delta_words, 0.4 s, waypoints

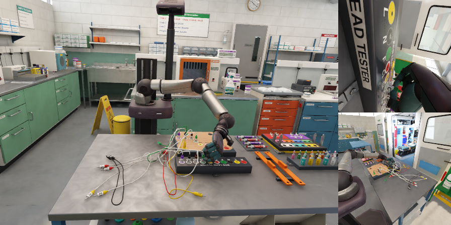R 164 449 782, -82 54 -21, 26 1 -97, 1, tips 18 34 107, 19 56 109, 6 45 63, -10 43 56, -22 42 51. Base. Camera 506, 1 30 95, 100 -5 0

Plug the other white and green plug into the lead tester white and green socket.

R right 14 up 44 away 12 tipaway 0 open 11t499492501i499511499m500499504r500499502l500498504 B500500500
